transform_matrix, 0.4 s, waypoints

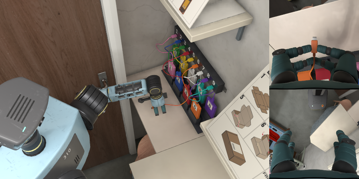R 330 -81 565, 0 0 -100, 0 100 0, 112, tips 19 -66 131, 19 66 131, -19 66 131, -19 -66 131. L 186 552 83, 7 14 -99, -60 79 7, 6, tips 19 11 107, 19 -11 107, -19 -5 109, -19 5 109. Base. Camera 502 -124 1240, -34 50 -80, 87 49 -6
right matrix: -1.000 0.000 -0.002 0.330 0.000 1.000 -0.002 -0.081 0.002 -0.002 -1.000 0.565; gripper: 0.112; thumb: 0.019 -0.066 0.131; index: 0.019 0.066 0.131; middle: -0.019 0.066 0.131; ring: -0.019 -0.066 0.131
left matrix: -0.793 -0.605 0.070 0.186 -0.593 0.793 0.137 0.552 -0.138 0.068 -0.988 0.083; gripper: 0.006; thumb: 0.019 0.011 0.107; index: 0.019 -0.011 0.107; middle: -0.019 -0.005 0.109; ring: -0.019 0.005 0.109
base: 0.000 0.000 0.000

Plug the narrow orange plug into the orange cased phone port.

right matrix: -1.000 0.000 -0.002 0.331 0.000 1.000 -0.002 -0.081 0.002 -0.002 -1.000 0.565
left matrix: -0.593 -0.731 0.339 0.289 -0.548 0.674 0.495 0.576 -0.590 0.108 -0.800 0.144; gripper: 0.000; thumb: 0.019 0.000 0.098; index: 0.019 0.006 0.092; middle: -0.019 0.014 0.090; ring: -0.019 -0.014 0.090
